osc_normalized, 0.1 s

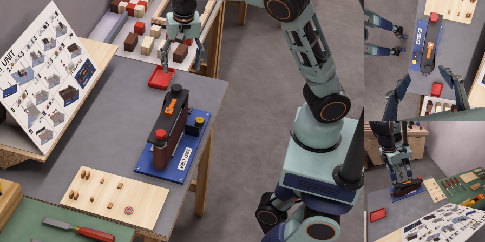R 479 -91 268, 0 0 -100, 90 44 0, 89. Base. Camera 96 1234 1400, 19 -68 -71, -95 -30 3

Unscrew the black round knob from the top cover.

[0.014, -0.009, -0.061, 0.002, -0.003, -0.330, 0.21, 0.000, 0.000, 0.000]
